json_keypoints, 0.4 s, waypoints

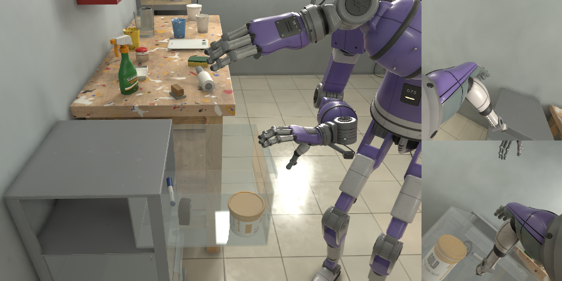R 410 -211 216, 58 -47 -66, 60 -30 74, 96, tips 15 -23 117, 21 117 117, 4 117 119, -12 118 115. L 618 -207 567, 8 -75 -66, -97 10 -23, 96, tips 15 18 119, 21 -113 120, 4 -114 121, -13 -115 117. Camera 1116 205 780, -61 -58 -54, -69 72 0
{"right": {"points": [339.6, -154.8, 295.2, 375.0, -194.0, 172.8, 444.5, -228.6, 259.0], "thumb": [14.9, -23.0, 117.0], "index": [20.9, 116.6, 117.3], "middle": [4.0, 117.1, 119.0], "ring": [-12.3, 118.0, 114.8]}, "left": {"points": [608.9, -117.8, 646.3, 562.1, -201.5, 553.7, 674.4, -213.1, 580.1], "thumb": [15.1, 18.5, 118.9], "index": [21.0, -112.7, 119.8], "middle": [3.9, -114.0, 120.6], "ring": [-12.6, -114.6, 117.1]}}

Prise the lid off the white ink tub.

{"right": {"points": [381.0, -167.2, 331.2, 394.2, -186.2, 199.9, 484.7, -218.3, 264.9], "thumb": [14.7, -22.7, 117.0], "index": [20.9, 116.8, 117.2], "middle": [4.0, 116.5, 118.5], "ring": [-12.4, 117.4, 114.7]}, "left": {"points": [623.4, -137.2, 557.6, 591.9, -252.9, 499.3, 702.3, -241.8, 533.0], "thumb": [15.3, 20.4, 117.8], "index": [20.9, -113.3, 119.4], "middle": [3.9, -114.7, 120.3]}}
